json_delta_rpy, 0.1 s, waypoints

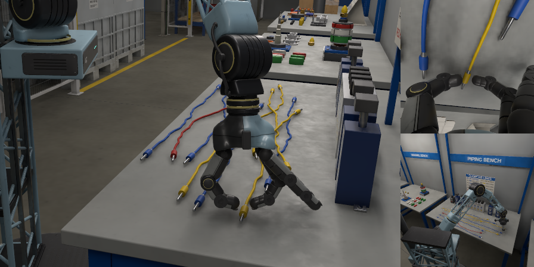R 533 -592 854, 5 -20 -98, 100 -7 6, 18, tips 0 -22 158, 30 124 157, 0 20 160, -30 124 157. Base. Camera 368 -1426 1293, 9 94 -33, 100 -8 4

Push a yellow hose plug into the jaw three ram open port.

{"arm": {"position": {"x": 0.0, "y": 0.0, "z": -12.0}, "rotation": {"roll": 0.0, "pitch": -0.1, "yaw": 0.0}, "thumb": {"thumb_x": 0.0, "thumb_y": 0.1, "thumb_z": 0.1}, "index": {"index_x": 0.0, "index_y": -0.2, "index_z": 0.0}, "middle": {"middle_x": 0.0, "middle_y": 0.2, "middle_z": -0.7}, "ring": {"ring_x": 0.0, "ring_y": -0.2, "ring_z": 0.0}}, "base": {"forward": -0.4, "left": 0.0, "turn_left": 0.1}}
